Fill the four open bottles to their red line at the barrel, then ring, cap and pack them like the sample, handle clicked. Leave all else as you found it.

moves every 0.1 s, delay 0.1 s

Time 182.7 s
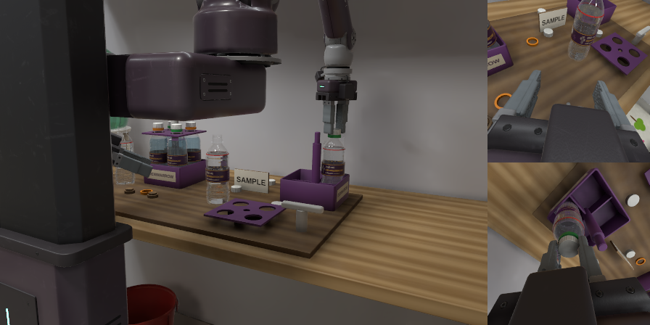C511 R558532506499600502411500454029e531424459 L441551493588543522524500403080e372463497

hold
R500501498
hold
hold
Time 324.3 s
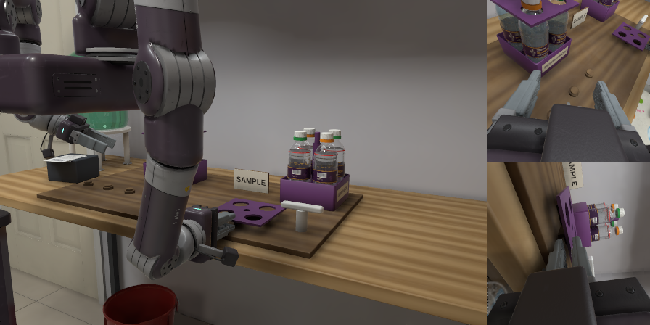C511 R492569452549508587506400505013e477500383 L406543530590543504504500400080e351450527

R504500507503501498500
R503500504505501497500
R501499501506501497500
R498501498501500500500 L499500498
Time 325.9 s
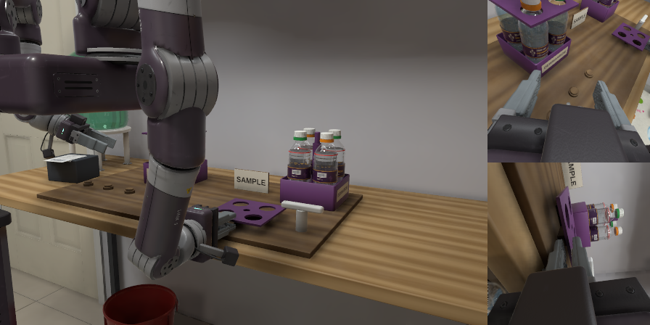C511 R491569450550507586505400505013e472499379 L406543530590542504504500400080e351450527

R502482488499499501500
R504476490
R506473491
R506472491
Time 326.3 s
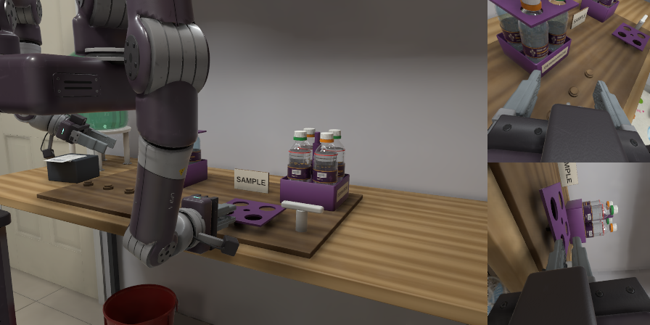C511 R493560446549509586506400507013e474488375 L406543530590543504504500400080e351450527

R505476492
R502486494
hold
hold
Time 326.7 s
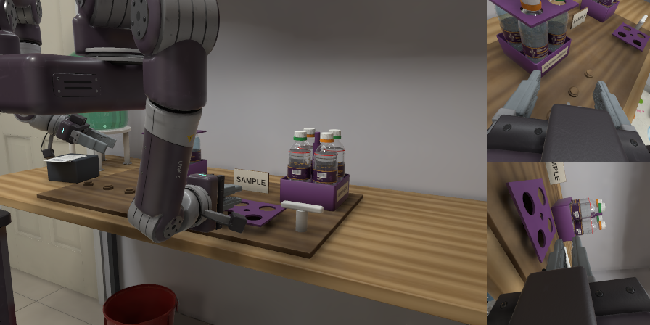C511 R495552444549509587506400507013e476481374 L406543530590542504504500400080e351450527

hold
hold
R495514501
R491527504501500500500
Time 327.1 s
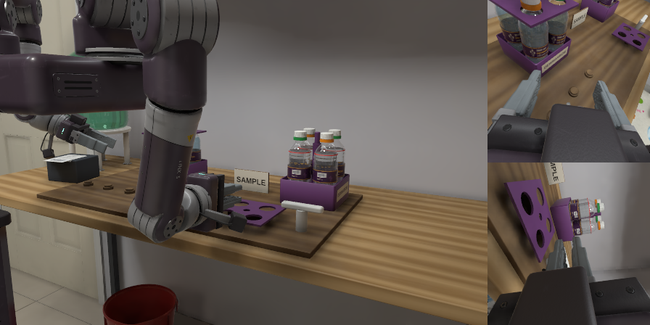C511 R495552444549509587506400507013e475484375 L406543530590543504504500400080e351450527

R489532505
R489532505
R493526506
R497517508
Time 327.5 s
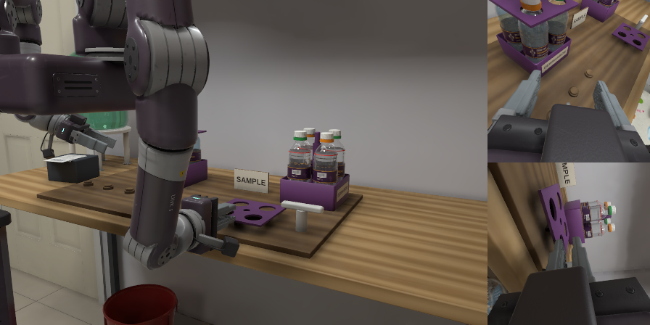C511 R491566447549507587505400505013e472497378 L406543530590543504504500400080e351450527

R501509509500501500500
R504503509
R505500508500500500500
R504500508501500499500
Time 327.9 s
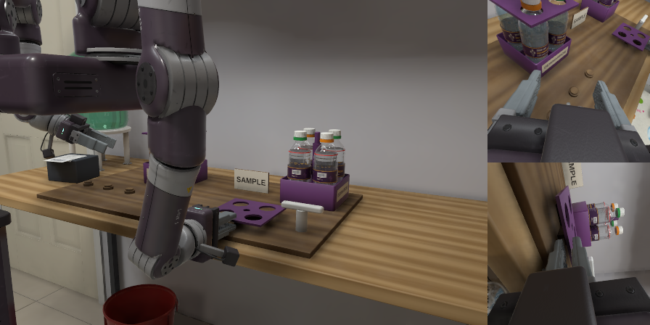C511 R493569453549507587506400505013e478500385 L406543530590543504504500400080e351450527

R503500506504501498500
R501500502506501497500
R499500496500500500500 L499500498
hold
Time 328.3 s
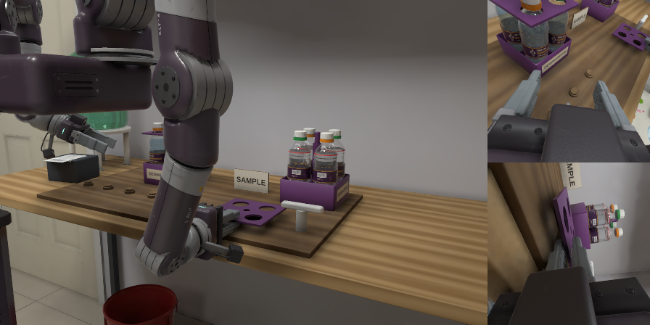C511 R494569455550505587504400503013e480501388 L406543530590543504504500400080e351450527

hold
R498501497
hold
hold
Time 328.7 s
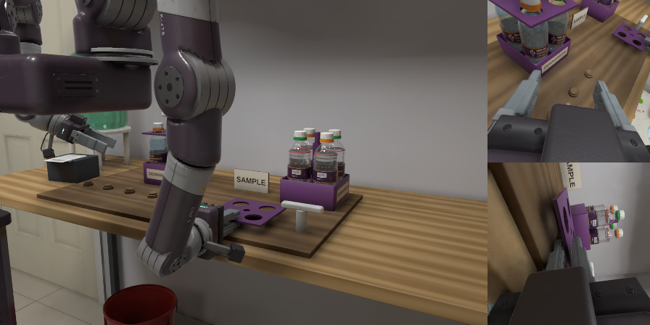C511 R494569455549505587504400504013e480501388 L406543530590543504504500400080e351450527

hold
hold
R496501492
R492501486499500501500
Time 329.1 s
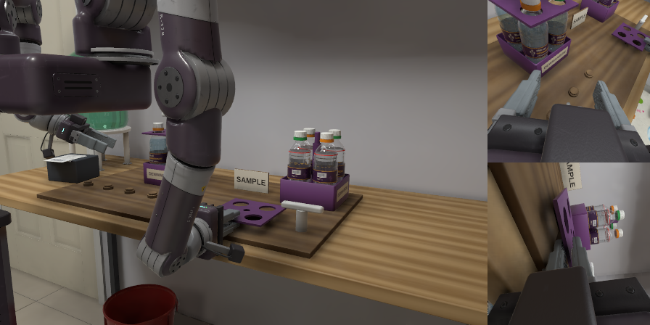C511 R494569455549505587504400504013e479501387 L406543530590543504504500400080e351450527

R490501482499501501500
R490500482499501501500
R493493485
R499484487
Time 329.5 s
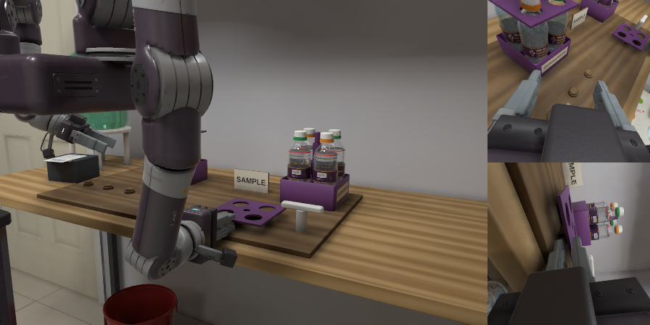C511 R491568449550507586505400505013e471498378 L406543529590542504504500400080e351450527

R504478489500499500500
R506474490
R506473491
R505473492
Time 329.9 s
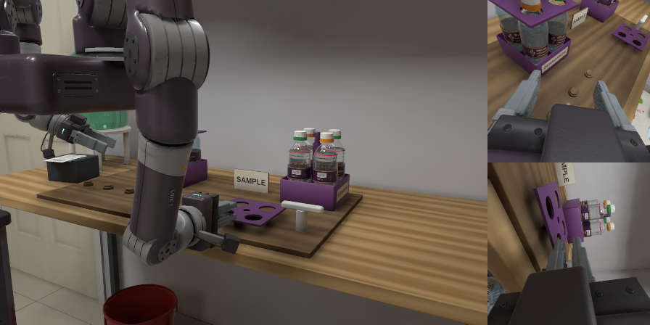C511 R493558445550508586506400506013e474487375 L406543530590543504504500400080e351450527

R503481494
R501493496
hold
hold
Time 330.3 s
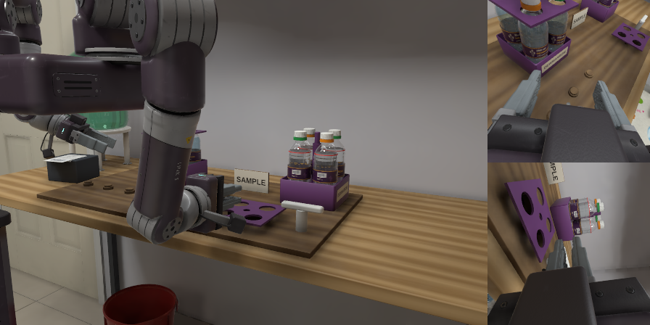C511 R495552444550508586506400506013e475482374 L406543530590543504504500400080e351450527

R494514501500500500500
R490528504
R488534506
R489533506
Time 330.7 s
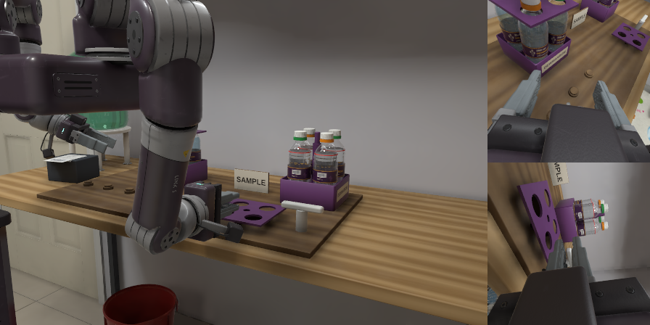C511 R493560446550507587505400505013e472492376 L406543530590543504504500400080e351450527

R493525507
R497515508
R502507510
R504502510
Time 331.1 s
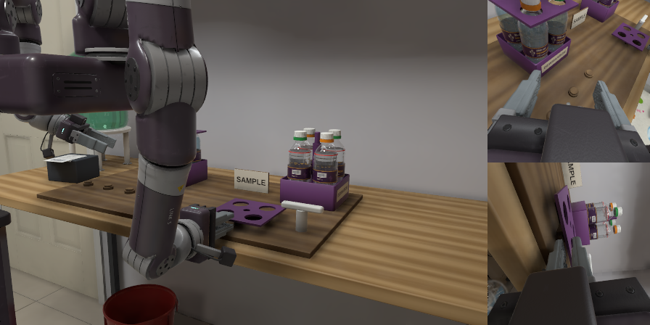C511 R491569450549507587506400505013e474499381 L406543530590543504504500400080e351450527

R502501504
hold
hold
R498500497
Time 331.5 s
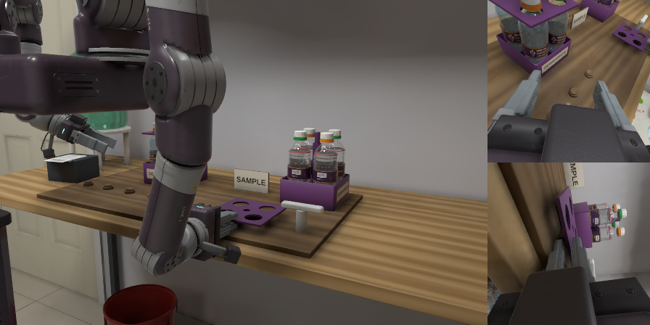C511 R493569453550508586506400506013e477499384 L406543530590543504504500400080e351450527

R499500499501500499500
R500500500502500499500
R500500500503500499500
R500500500504500499500
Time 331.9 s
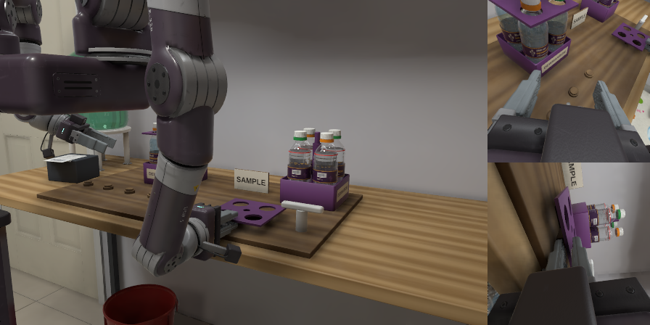C511 R493569454550506587505400504013e478501386 L406543530590543504504500400080e351450527

R499500499504500498500
R498500498504500497500
R498500497503500498500
hold
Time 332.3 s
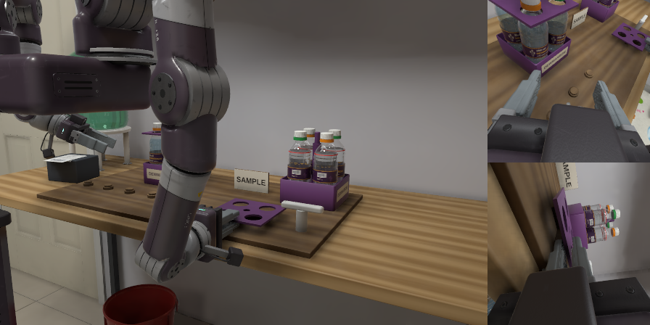C511 R494569454550500587501400499013e478504387 L406543530590543504504500400080e351450527

hold
hold
hold
R498501497
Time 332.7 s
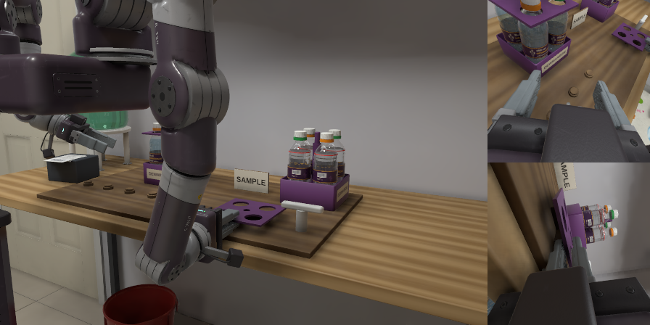C511 R494569454550499587501400498013e478504387 L406543530590543504504500400080e351450527

hold
R498501497
R498501497
hold
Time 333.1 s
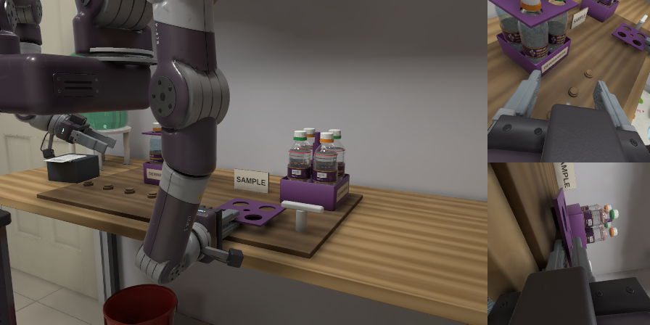C511 R494569454550499587501400498013e478504387 L406543530590543504504500400080e351450527

hold
R498501497501500500487
hold
hold
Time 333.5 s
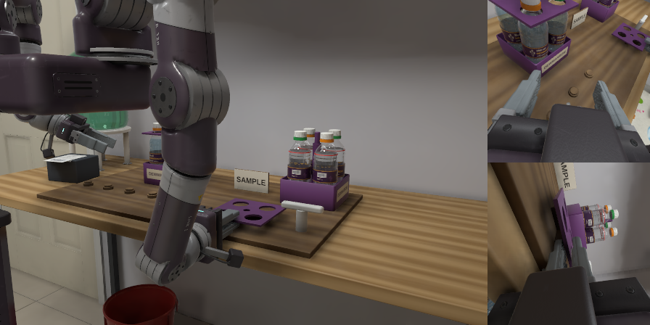C511 R494569455550499587501400498004e478504388 L406543530590543504504500400080e351450527

R499501497
hold
hold
hold
